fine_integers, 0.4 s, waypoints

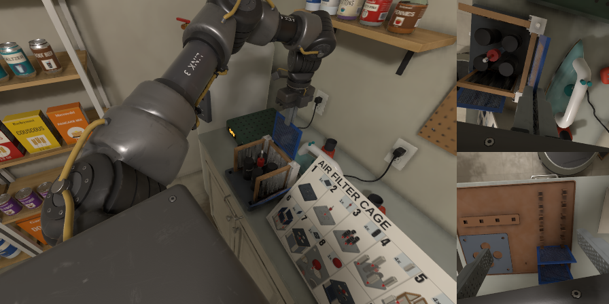R 344 -390 1240, 0 0 -100, 0 100 0, 110. L 620 432 1165, 0 0 -100, 99 -17 0, 3. Base. Head 54 43. Camera 99 67 1585, 43 59 -68, 81 -59 0
34361,-38956,123967,-9,-31405,0,11000,62023,43199,116550,-24033,-20231,-53,291,0,0,0,9438,7545

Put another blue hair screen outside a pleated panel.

34359,-38940,123973,-9,-31408,1,11000,61974,43235,115651,-24036,-20234,-50,0,1,0,0,9417,7546
